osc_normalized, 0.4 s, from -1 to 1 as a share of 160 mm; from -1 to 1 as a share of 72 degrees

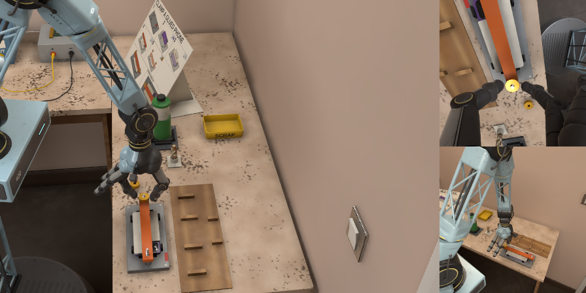R 491 26 927, 1 -2 -100, -100 9 -1, 35, tips 0 -31 176, 30 124 157, 0 28 178, -30 123 158. Camera 750 -1173 2114, -3 77 -64, 100 7 4

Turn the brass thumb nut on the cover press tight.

[0.001, 0.003, -0.015, -0.002, 0.008, 0.247, 0.86, 0.000, 0.021, -0.005, 0.000, -0.017, 0.014, 0.000, -0.036, -0.008, 0.000, -0.012, 0.012]
